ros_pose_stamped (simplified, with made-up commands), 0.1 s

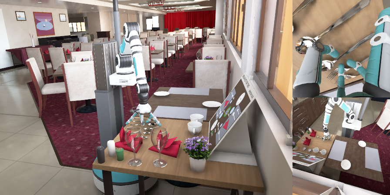R 321 -364 12, 0 0 -100, -6 100 0, 30, tips 0 -23 132, 113 -37 129, 14 19 133, -13 18 133, -113 -37 129. Base. Camera 765 -1757 659, -28 91 -30, 96 28 -4
pose: {position: {x: 0.3206, y: -0.3640, z: 0.0115}, orientation: {x: -0.029, y: 1.000, z: 0.000, w: 0.002}}
gripper: {position: 0.0300}
thumb: {thumb_x: 0.0000, thumb_y: -0.0229, thumb_z: 0.1322}
index: {index_x: 0.1130, index_y: -0.0371, index_z: 0.1289}
middle: {middle_x: 0.0137, middle_y: 0.0187, middle_z: 0.1328}
ring: {ring_x: -0.0135, ring_y: 0.0184, ring_z: 0.1327}
little: {little_x: -0.1130, little_y: -0.0366, little_z: 0.1288}
base: {forward: 0.0000, left: 0.0000, turn_left: 0.000}

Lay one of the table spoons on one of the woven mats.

pose: {position: {x: 0.3205, y: -0.3638, z: 0.0116}, orientation: {x: -0.029, y: 1.000, z: 0.000, w: 0.002}}
gripper: {position: 0.0261}
thumb: {thumb_x: 0.0000, thumb_y: -0.0199, thumb_z: 0.1322}
index: {index_x: 0.1130, index_y: -0.0372, index_z: 0.1291}
middle: {middle_x: 0.0117, middle_y: 0.0157, middle_z: 0.1328}
ring: {ring_x: -0.0115, ring_y: 0.0154, ring_z: 0.1327}
little: {little_x: -0.1128, little_y: -0.0366, little_z: 0.1286}
base: {forward: 0.0000, left: 0.0002, turn_left: 0.000}
